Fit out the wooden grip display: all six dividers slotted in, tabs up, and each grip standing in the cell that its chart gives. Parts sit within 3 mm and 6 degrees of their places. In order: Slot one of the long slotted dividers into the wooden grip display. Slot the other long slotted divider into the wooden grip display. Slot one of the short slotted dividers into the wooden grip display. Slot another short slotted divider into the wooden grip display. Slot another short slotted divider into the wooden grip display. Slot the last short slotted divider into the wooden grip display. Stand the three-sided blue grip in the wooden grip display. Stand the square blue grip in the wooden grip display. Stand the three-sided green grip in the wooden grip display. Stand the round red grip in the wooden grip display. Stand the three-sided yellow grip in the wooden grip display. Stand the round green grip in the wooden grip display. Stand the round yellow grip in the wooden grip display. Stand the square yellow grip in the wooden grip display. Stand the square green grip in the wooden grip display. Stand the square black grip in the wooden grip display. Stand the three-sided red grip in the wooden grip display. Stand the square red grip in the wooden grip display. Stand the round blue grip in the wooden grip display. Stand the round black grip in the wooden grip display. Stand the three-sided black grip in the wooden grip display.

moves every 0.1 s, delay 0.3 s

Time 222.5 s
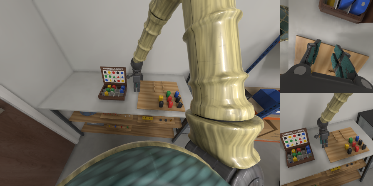C545 R492637398499600497507503600043e530479345 E476546

R551500485
R549500484501500499500
R545501485
R539501488
R531502491
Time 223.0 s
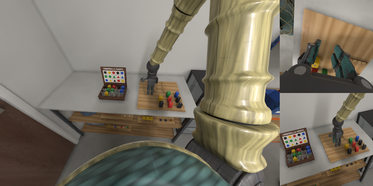C545 R520637390499600499508501600043e547474340 E476546

R522503493
R513504496e506501500
R506504498e502502502
R502504499e498502503
R500504500e497502503
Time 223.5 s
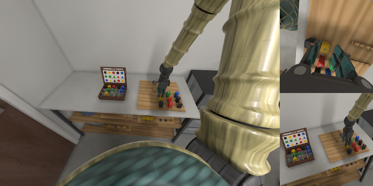C545 R539638384499600500507500600043e558472336 E476546

Re498501502
hold
hold
hold
R500503500
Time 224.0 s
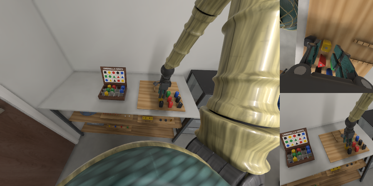C545 R540640383500600499507501600043e559473337 E476546

R500508500501500500500
R499512500
R499513500
R500511499
R500508499
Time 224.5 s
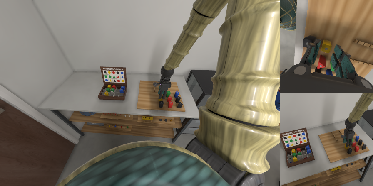C545 R540642383500600500507500600043e558474338 E476546

R500504499
hold
hold
R500500500500500500460
R500500500500500500460
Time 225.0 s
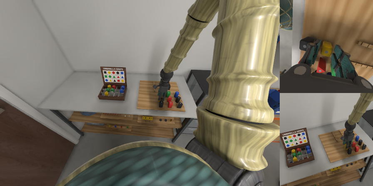C545 R540647383500600500507500600043e556477343 E476546

R499500500500500500460
R499499500500500500470
hold
hold
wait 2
R500498499
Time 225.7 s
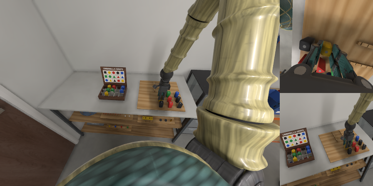C545 R540647383500600500507500600030e556477343 E476546

R500494499
R499487500e506492490
R497480500e508488485
R490471501e504484479
R481467502e497482476
R467470503e487486482
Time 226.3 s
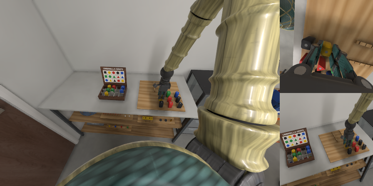C545 R540643383500600500507500600030e557475340 E476546

R455477505e478491490
R449487507e470496498
R446494507e467501502
R445497506e466504505
R445498506501500501500e466505505
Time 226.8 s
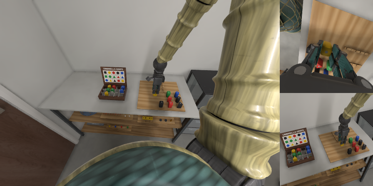C545 R524629385501600500507499600030e552467331 E476546

R445500506e466506506
R445500506e466508505
R445500507e466509504
R445500507e467509503
R446500506501499500500e467510503
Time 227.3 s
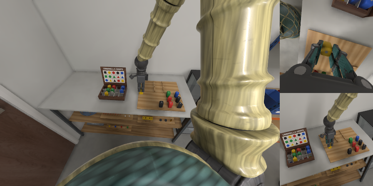C545 R495628388501600501507499600030e532469333 E476546

R447500507
R451500506
R456501505
R467503504
R477505503
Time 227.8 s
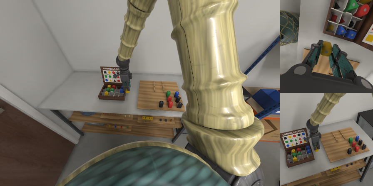C545 R467628392501600501506499600030e513474334 E476546

R487506501
R494507501e498505505
R498505500
R500504500
hold
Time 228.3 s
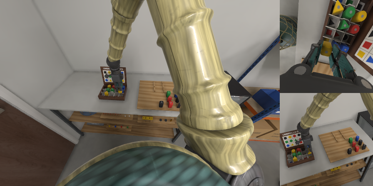C545 R453630393501600501506498600030e502479335 E476546

hold
hold
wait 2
R500503499
R501508499
R501515500
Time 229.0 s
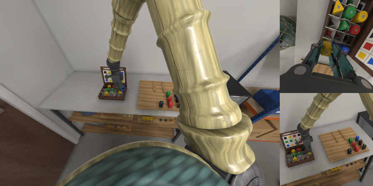C545 R453632393501600502506498600030e502480336 E476546

R500520500
R500522500
R500522500
R500517500
R500512500
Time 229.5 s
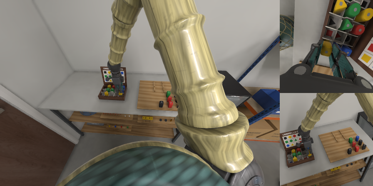C545 R453638393501600501506499600030e500483339 E476546

R500508499
R500506499
R500504500
hold
hold
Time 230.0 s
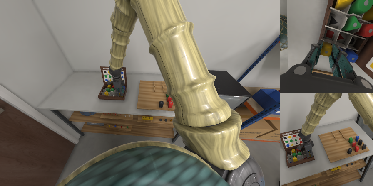C545 R453646393501600501506499600030e496488342 E476546

R500501500501500500510
R500501500501500500503
hold
hold
hold
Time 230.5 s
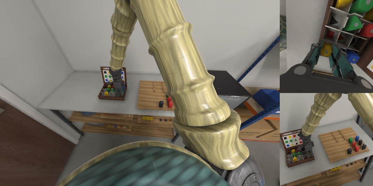C545 R453647393500600502506498600030e496489342 E476546

hold
hold
R500499499
hold
hold
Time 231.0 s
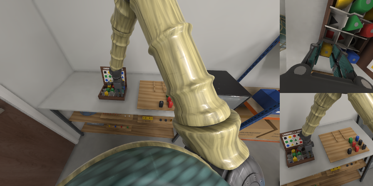C545 R453647393500600502506498600033e495489342 E476546

hold
R500497500e505499502
R500494500e506497501
R500488500
R502483499500500500511
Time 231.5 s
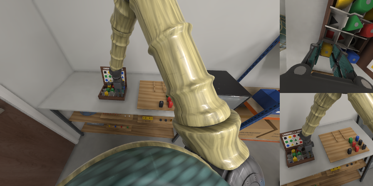C545 R453647393501600502506498600033e495489342 E476546

R512481499
R525482500
R539487502
R548493501499501500500e536488503
R554496501
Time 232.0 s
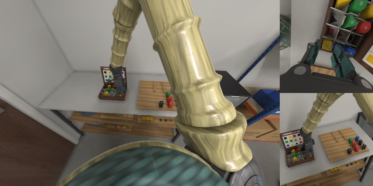C545 R457640393501600502506498600044e500484340 E476546

R556498502
R557499502
R558500501e541494504
R558501501e543496503
R558500502499500500500e540496501
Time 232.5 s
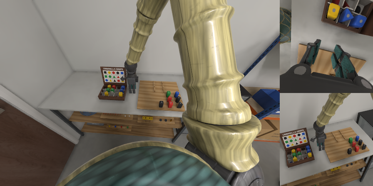C545 R483637394500600502507498600044e518478340 E476546

R557500501e538497500
R557499501e539497498
R558500501e539499497
R558500502e539500496
R557500502e539500496
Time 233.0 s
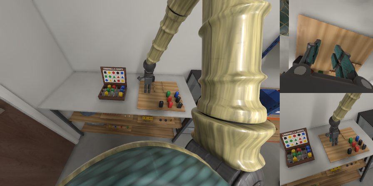C545 R514637395499600501507499600044e541475341 E476546

R556500501e538501495
R552500501e535502494
R547501501499500499500e531504494
R536502502e523504496
R525503501e514503499
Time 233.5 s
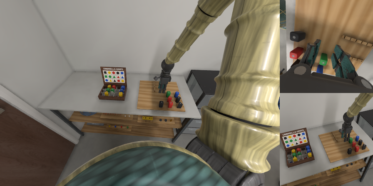C545 R545637396499600501507499600044e564475339 E476546

R515503501e506502501
R507504500e501502503
R503504500e499502503
R500503500e498501503
Re498501501
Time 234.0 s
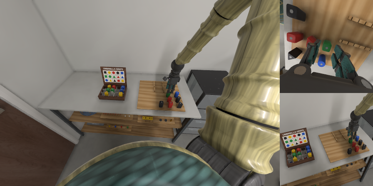C545 R560638396499600500507500600044e577477337 E476546

hold
hold
hold
R500500500
hold
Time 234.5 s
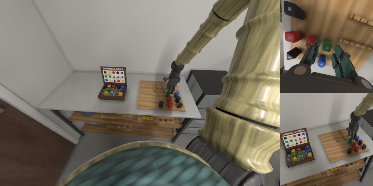C545 R560640396500600500507500600044e576478338 E476546

hold
R500500500
R499502500500498500500
R499506500500496499500
R499509501500496499500
R499511501
R500511500
R500509499
R500507499
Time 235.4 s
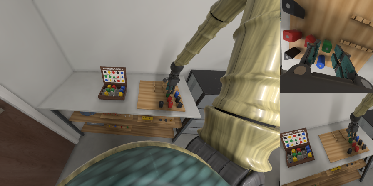C545 R560642397500600500503500600044e575479341 E476546

hold
hold
R500499500501500500460
R500500500500500500460e505501500
R499500500500500500460
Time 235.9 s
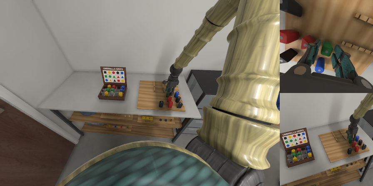C545 R560646397500600500503500600044e574482344 E476546

R499500500500500500490
R499500499500500500490
R499500499500500500490
R500500500
hold
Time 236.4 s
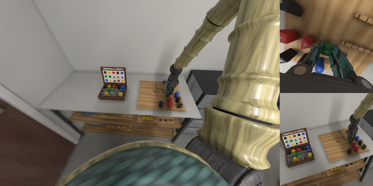C545 R560647397500600500502500600030e575482344 E476546

hold
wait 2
R500498499
R500494499
R499486500
R497479500
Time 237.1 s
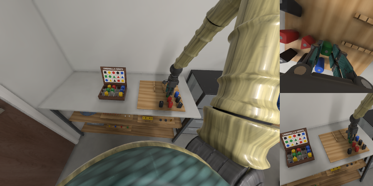C545 R560647397500600500502500600030e575482344 E476546

R489471500
R479467501e495482480
R466470502500500500500
R455478503
R447487505
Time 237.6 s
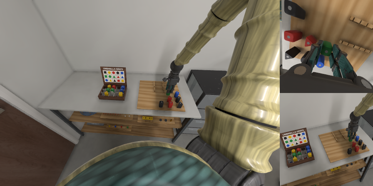C545 R558638397500600500503500600030e575477338 E476546

R444494505500501500500e466498507
R444498504e466501508
R445499503
R445500503
R444500504500501501500
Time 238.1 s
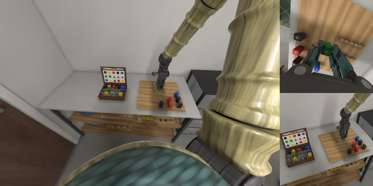C545 R535628399501600500503500600030e561472335 E476546

R444500504e467506508
R444500505
R445500504
R445500504
R445500504500501501500e467509504
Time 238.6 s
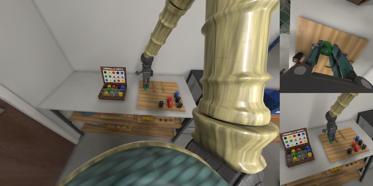C545 R505628401501600500504500600030e540473339 E476546

R445500504e469510504
R445500504e468511502
R445500504e467512501
R444499504e466512501
R445500504e466513501
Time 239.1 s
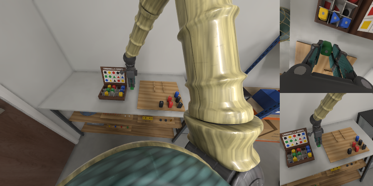C545 R476628403501600500505500600030e520478341 E476546

R445500504501501501500e467514500
R446500504e468516500
R446499503e468517499
R447500503e468519500
R450501503e470519500
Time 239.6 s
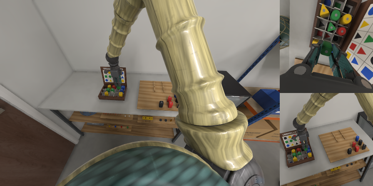C545 R446629405501600500506500600030e501485341 E476546

R456502503500501500500e474519500
R466502503
R475503502
R486504501
R493505500
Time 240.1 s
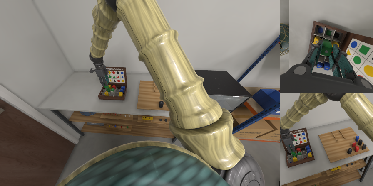C545 R419629407501600500507500600030e484495341 E476546

R498503500
R500503500
hold
R500501500
hold
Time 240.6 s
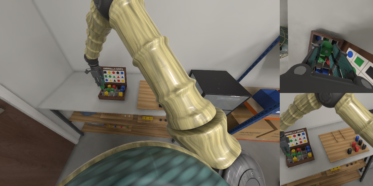C545 R411631407501600500507500600030e479500341 E476546

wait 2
R500503499
R500508499
R500515499
R500520500
R500523500
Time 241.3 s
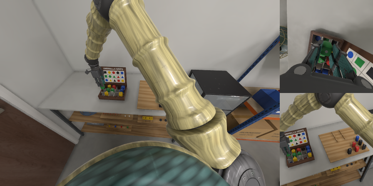C545 R411632408500600500507500600030e479500342 E476546

R500522500
R500517500e498510507
R500512500
R501509500
R500507499
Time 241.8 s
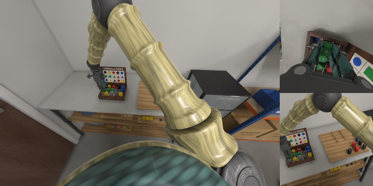C545 R411642407501600500507500600030e476506344 E476546

R499503500
R500501500
hold
hold
R500501500500500500510
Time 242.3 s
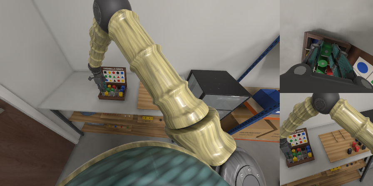C545 R411647407501600500507500600030e475509346 E476546

R500501500500500500506
hold
hold
hold
hold
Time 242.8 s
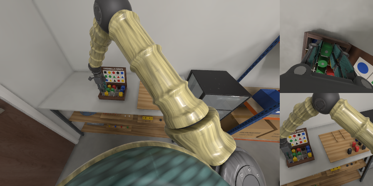C545 R411647407500600500507500600037e476509346 E476546

hold
R500497500
R500494500
R500489500
R502485499500500500508
R509482496
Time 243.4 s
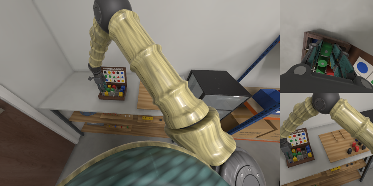C545 R411647407500600500507500600036e476509346 E476546

R519481493
R532484490
R542491488e526474496
R547496486e529475497
R550498485e530476497
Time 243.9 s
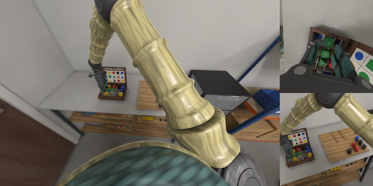C545 R417638406500600500507500600044e479502343 E476546

R551499484e529478496
R551499484e529480496
R551500484e529481496
R552500484e528482495
R552500484e528483495
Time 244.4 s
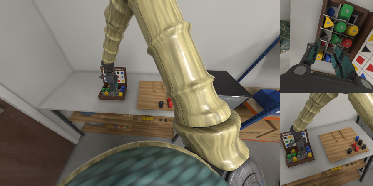C545 R443637398500600500507500600044e494488341 E476546

R552500484e529485495
R551500484e529486495
R551500484e530487495
R551500484e530487495
R551500484e529488495
